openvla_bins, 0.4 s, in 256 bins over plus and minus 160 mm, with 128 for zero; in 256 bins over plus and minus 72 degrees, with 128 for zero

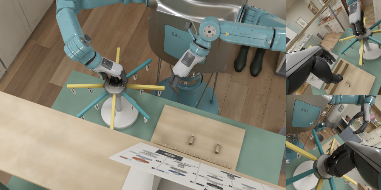R -108 -55 1360, 2 50 87, 98 16 -12, 32, tips 14 23 124, 21 71 125, 4 70 124. L 134 -51 1264, 3 51 86, 68 -64 36, 50, tips 15 -14 124, 21 -80 125, 4 -79 125. Base. Camera 1400, -2 -51 -86

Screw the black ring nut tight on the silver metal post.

128 128 128 130 167 195 47 128 128 128 128 128 128 128 128 128 128 128 128 128 128 128 133 128 128 128 128 128 128 128 128 128 128 128 128
